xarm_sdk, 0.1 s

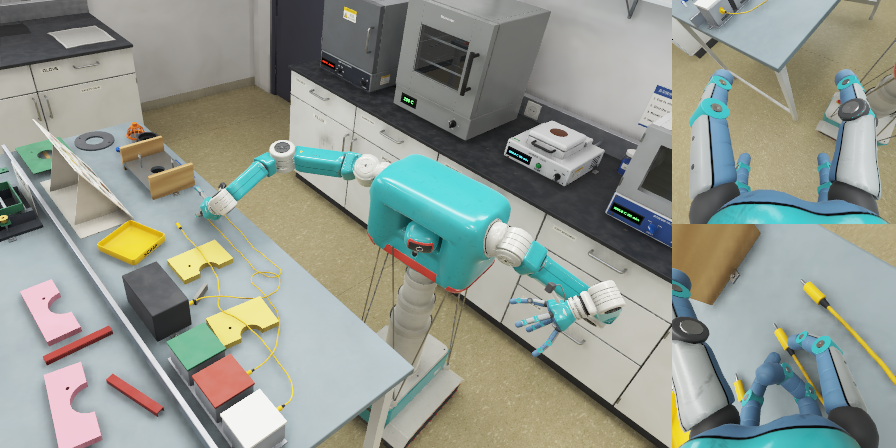R 460 -693 25, -11 -72 -68, 8 68 -73, 67, tips 0 -98 105, 15 0 123, 0 -17 79, -15 0 123. L 239 447 188, 51 -59 -62, -44 -80 40, 126, tips 0 73 123, 73 0 123, 0 -73 123, -73 0 123. Base. Camera 1316 645 1214, -61 -50 -61, -68 73 8
right.set_servo_cartesian([459.8, -692.6, 24.8, -132.9, -1.0, 172.4])
right.set_gripper_position(455)
right.move_thumb(0.0, -98.0, 105.5)
right.move_index(14.7, 0.0, 122.9)
right.move_middle(0.0, -17.1, 79.1)
right.move_ring(-15.0, 0.0, 123.3)
left.set_servo_cartesian([239.3, 446.5, 188.5, 147.0, -42.0, -5.0])
left.set_gripper_position(850)
left.move_thumb(0.0, 72.7, 123.1)
left.move_index(72.8, 0.0, 123.1)
left.move_middle(0.0, -72.8, 123.1)
left.move_ring(-72.8, 0.0, 123.1)
base.move(0.0, 0.0, 0.0)

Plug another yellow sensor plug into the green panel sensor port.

right.set_servo_cartesian([459.4, -696.2, 20.2, -132.9, -1.0, 172.8])
right.move_index(14.8, 0.0, 122.9)
right.move_middle(0.0, -17.1, 79.0)
right.move_ring(-15.7, 0.0, 123.2)
left.set_servo_cartesian([239.6, 446.9, 188.2, 147.0, -42.0, -4.9])
